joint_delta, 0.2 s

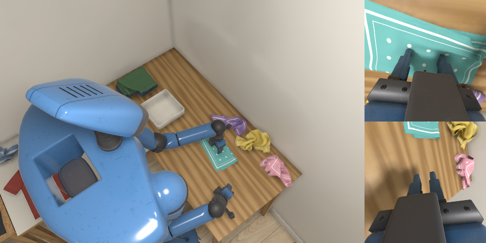R joints 16 -27 126 33 -65 -111, 403 -193 893, 64 33 -69, 76 -11 64, 20. L joints -21 22 72 0 -94 -165, 536 42 814, 0 0 -100, 11 99 0, 56. Torso joints 713. Base. Camera -26 -515 2378, 28 44 -85, 80 -60 -5

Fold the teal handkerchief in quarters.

R500500500500500500500 L500500498500502495497 B500500500
